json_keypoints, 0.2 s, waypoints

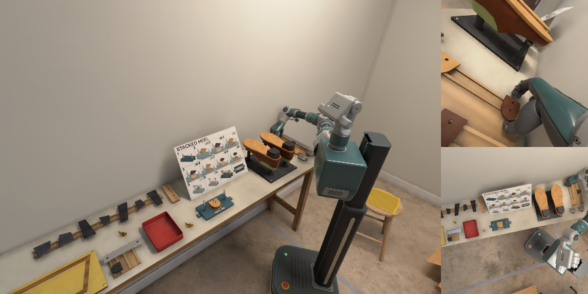R 292 -634 28, -1 0 -100, 62 79 -1, 62, tips 15 8 124, 24 84 125, 6 85 126, -10 40 66, -21 39 60. Base. Camera 340 989 937, 20 -82 -53, -97 -24 1
{"arm": {"points": [293.0, -634.0, 148.1, 266.8, -666.3, 28.4, 317.2, -602.1, 27.8], "thumb": [15.1, 8.2, 124.1], "index": [23.7, 84.4, 125.1], "middle": [6.1, 85.2, 125.6], "ring": [-10.1, 40.0, 65.9], "little": [-21.2, 39.3, 59.6]}, "base": [0.0, 0.0, 0.000]}

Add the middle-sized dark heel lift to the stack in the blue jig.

{"arm": {"points": [292.5, -633.8, 140.1, 265.8, -666.2, 20.4, 317.3, -602.4, 19.7], "thumb": [15.2, 8.3, 124.1], "index": [23.7, 83.9, 125.0], "middle": [6.1, 85.4, 125.6], "ring": [-10.1, 40.2, 65.9], "little": [-21.0, 39.1, 58.0]}, "base": [0.6, -0.2, 0.000]}
